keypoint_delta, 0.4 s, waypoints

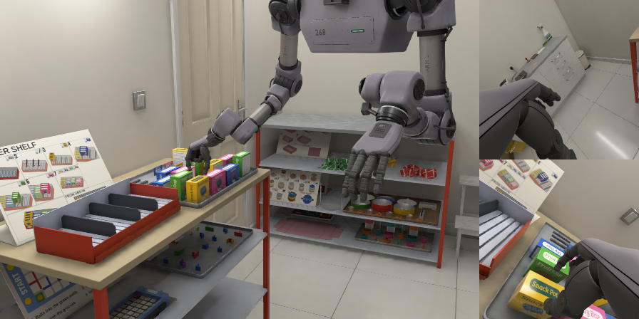R -157 435 1584, -9 99 4, -83 -10 55, 30, tips 15 15 124, 23 78 126, 5 43 74, -11 40 66, -27 38 59. L 258 289 897, 0 100 0, 72 0 69, 96, tips 15 12 123, 26 -105 124, 5 -106 125, -16 -106 122, -40 -102 103. Base. Camera 558, 0 25 97, 100 1 0

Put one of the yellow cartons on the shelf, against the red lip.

R499532500506501499499500503t500502500i500499500m500500500r500500500l500499499
